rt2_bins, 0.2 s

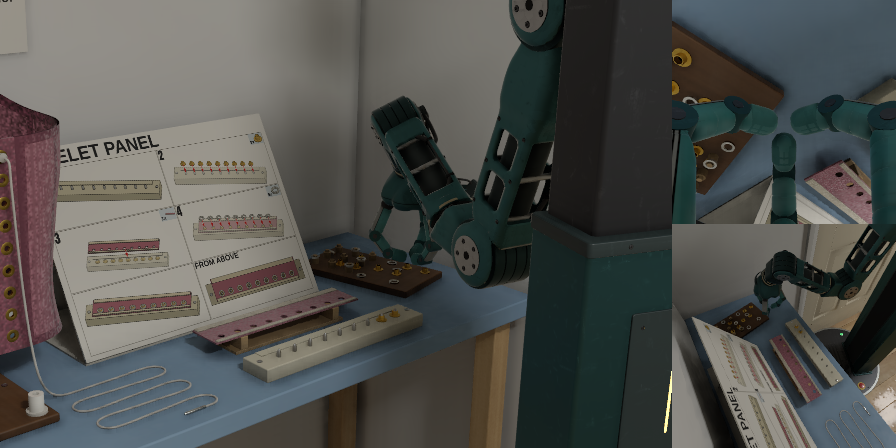R 450 -1 812, -1 1 -100, -64 77 1, 12, tips 0 -14 136, 13 7 137, -12 7 136. Base. Camera -1028 729 1391, 88 -36 -30, -37 -93 3

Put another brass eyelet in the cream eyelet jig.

0 155 104 125 128 128 112 235 128 128 128 128 128 128 128 128 128 128 128 128
